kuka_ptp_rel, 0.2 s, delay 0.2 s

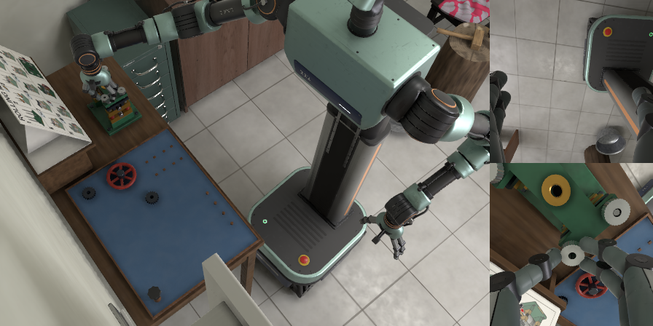R joints 22 47 59 43 -91 -156, 461 -603 989, -2 2 -100, -70 71 3, 17, tips 0 -18 145, 12 16 146, -12 15 146. L joints -57 21 118 13 -60 101, 93 310 836, 0 0 -100, 0 -100 0, 126, tips 0 75 145, 12 -74 147, -12 -74 147. Torso joints 893. Base. Camera 825 413 2446, -33 -32 -89, -73 68 2

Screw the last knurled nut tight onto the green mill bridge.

R: PTP_REL {A1 -0.52, A2 0.18, A3 0.07, A4 0.75, A5 0.80, A6 23.69}
R: GRIP(2.0)
